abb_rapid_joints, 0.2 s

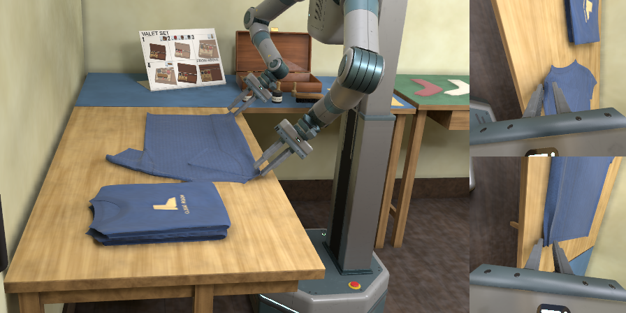R joints 38 56 -118 130 -30 -82 23, 358 -283 31, 70 -1 -71, 71 -1 70, 25. L joints 37 65 -116 128 -34 -71 25, 365 344 32, 71 0 -70, 70 -1 71, 25. Torso joints 874. Base. Camera 731 1920 710, -16 -91 -37, -99 15 5
T_ROB_R: MoveAbsJ [37.5,56.0,-117.9,130.2,-30.0,-81.7,23.1], vmax, fine, tool0;
T_ROB_R: g_MoveTo 25.5;
T_ROB_L: MoveAbsJ [37.2,65.1,-115.9,127.7,-33.5,-70.5,24.5], vmax, fine, tool0;
T_ROB_L: g_MoveTo 24.8;
Set_torso [873.8];
Set_base [0.0,0.0,0.0];

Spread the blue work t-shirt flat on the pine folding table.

T_ROB_R: MoveAbsJ [37.6,57.2,-119.3,134.4,-29.7,-84.0,21.9], vmax, fine, tool0;
T_ROB_R: g_MoveTo 30.5;
T_ROB_L: MoveAbsJ [36.9,67.2,-116.7,131.8,-33.1,-71.7,22.8], vmax, fine, tool0;
T_ROB_L: g_MoveTo 30.8;
Set_base [0.0,0.2,0.0];
